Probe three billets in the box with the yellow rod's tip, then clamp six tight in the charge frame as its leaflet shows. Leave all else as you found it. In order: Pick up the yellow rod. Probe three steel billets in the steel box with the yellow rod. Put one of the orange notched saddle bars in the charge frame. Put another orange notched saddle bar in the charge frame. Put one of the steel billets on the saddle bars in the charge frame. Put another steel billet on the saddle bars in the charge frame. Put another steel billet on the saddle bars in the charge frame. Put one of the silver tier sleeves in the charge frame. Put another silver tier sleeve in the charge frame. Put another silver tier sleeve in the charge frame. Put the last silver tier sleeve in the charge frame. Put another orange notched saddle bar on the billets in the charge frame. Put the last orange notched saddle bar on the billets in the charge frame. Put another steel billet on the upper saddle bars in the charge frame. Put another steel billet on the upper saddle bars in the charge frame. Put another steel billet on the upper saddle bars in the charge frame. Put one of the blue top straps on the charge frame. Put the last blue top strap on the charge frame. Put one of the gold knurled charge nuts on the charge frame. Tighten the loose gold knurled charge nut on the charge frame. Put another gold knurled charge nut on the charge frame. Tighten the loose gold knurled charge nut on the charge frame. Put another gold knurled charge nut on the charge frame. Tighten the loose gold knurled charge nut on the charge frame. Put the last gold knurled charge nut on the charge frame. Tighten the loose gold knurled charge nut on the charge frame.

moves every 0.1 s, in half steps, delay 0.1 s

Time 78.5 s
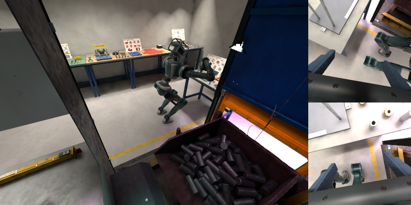C536 R678662649522597510543500410110e666635573 L622647750534585459423500437110e560653802

R500456500e500456500 L500456500e500454500
R500458500e500458500 L500458500e500456500
R500460500e500460500 L500462500e497460500
R500458500e500458500 L500458500e500460500
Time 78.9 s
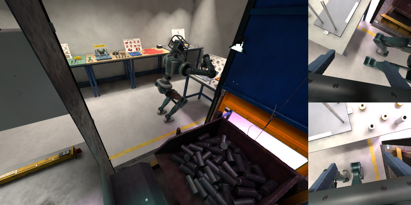C536 R678652649522597510543500410110e666626573 L622638750533585459423500437110e560644802

R500458500e500458500 L500458500e500458500
R500458500e500456500 L500456500e500456500
R500458500e500456500 L500458500e497456500
R500456500e500454500 L500456500e497456500
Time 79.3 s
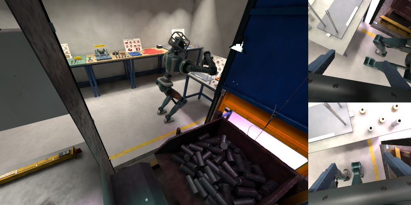C536 R678643649522597510543500410110e666617573 L622629750533585459423500437110e560635802

R500454500e500454500 L500454500e500454500
R500454500e500454500 L500454500e500454500
R500454500e500454500 L500454500e500454500
R500456500e500454500 L500458500e497456500
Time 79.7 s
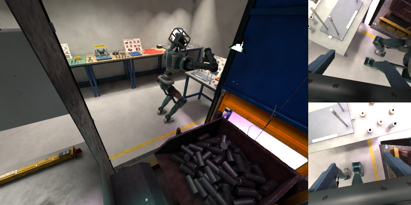C536 R678633649522597510543500410110e666607573 L622619750533585459423500437110e560625802

R500464500e498458499 L500464500e492458501
R500476500e497468497 L500474500e492468501
R500488500e498482499 L500486500e496484499
L500496500
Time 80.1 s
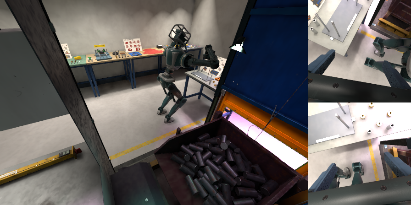C536 R678627649522597510543500410110e665601573 L622613750533585459423500437110e559619802

hold
hold
hold
hold
